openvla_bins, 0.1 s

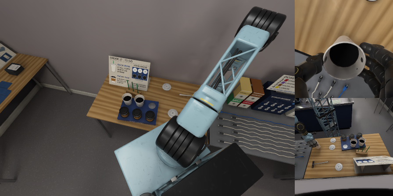R 438 109 1144, 1 54 84, -17 -83 53, 74, tips 0 -49 176, 30 41 178, 0 48 179, -30 41 178. Base. Camera 1176, 0 -54 -84

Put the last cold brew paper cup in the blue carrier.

128 127 126 128 128 128 99 128 128 128 128 128 128 128 128 128 128 128 128 128 128 128
